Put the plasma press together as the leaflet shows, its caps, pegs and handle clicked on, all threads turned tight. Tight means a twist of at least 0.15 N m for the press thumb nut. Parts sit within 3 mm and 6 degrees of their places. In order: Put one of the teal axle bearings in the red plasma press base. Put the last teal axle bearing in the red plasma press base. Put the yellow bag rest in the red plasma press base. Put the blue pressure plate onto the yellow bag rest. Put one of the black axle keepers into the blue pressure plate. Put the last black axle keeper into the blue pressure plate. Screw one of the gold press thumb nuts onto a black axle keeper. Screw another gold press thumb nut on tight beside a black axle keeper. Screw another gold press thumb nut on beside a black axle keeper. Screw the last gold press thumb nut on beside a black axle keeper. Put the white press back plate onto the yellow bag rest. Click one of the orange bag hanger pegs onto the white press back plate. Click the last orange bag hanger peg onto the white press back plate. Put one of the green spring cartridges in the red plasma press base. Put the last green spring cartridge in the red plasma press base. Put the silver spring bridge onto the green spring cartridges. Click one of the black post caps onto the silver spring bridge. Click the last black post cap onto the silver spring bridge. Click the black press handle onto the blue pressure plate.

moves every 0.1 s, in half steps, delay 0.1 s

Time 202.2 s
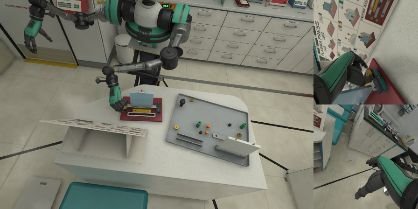C556 R342663454500600500455500411096t515488623i521606624m504606625r487607622l472604602e375670534 L462704378554583487518503598018t520478625i515434625m506456574r490459566l479461559e524647423

L533506528t486493498
L519504547t492492498
L498498526t504498500
L484498501t506501501
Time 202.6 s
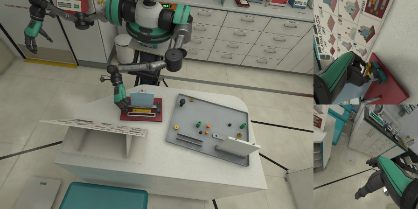C556 R343662453500600500455500411096t515488623i521606624m504606625r487607622l472604602e375670533 L468705382555583487517504598013t508472624i515432626m506456574r490459566l479461559e529648422

L474498498t507501501
L472500502t504501500i501504499
L474500508i501506499
L478498514t501504500i501504499
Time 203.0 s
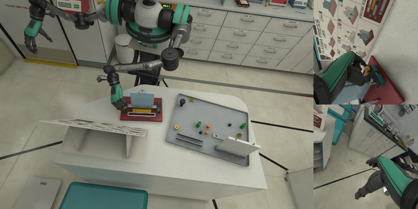C556 R343662453500600500455500411096t515488623i521606624m504606625r487607622l472604602e375670533 L464705382555582487517504598015t514473625i514429626m506456574r490459566l479461559e525648423

L483498518
L488500511
L492500488t500501500
L499498477i499500500
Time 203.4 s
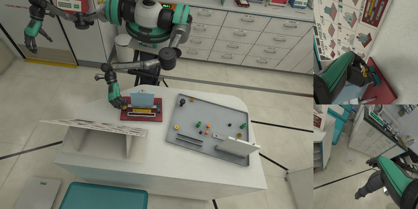C556 R343662453500600500455500411096t515488623i521606624m504606625r487607622l472604602e375670534 L459705384555582487518504598017t515476624i516432625m506456574r490459566l479461559e521649424

L508498480i500499500e505490497
L517500489i500498500
L518498495
L513498498
